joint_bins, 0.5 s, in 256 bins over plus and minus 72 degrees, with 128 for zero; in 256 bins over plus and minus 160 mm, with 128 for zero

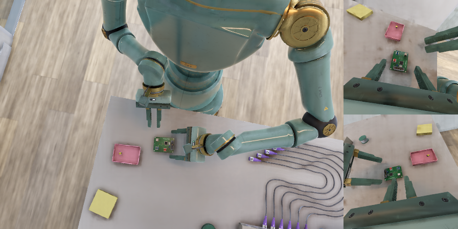R joints 10 15 -49 136 17 -104 -112, 385 -47 77, 70 21 -68, 27 -96 -3, 20. L joints 47 42 -63 115 -131 59 -32, 430 43 55, 18 -69 -70, -97 -26 0, 76. Torso joints 305. Camera 489 50 943, -17 -6 -98, -32 95 0

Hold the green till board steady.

129 124 128 121 127 127 127 46 128 127 127 127 126 129 129 176 128
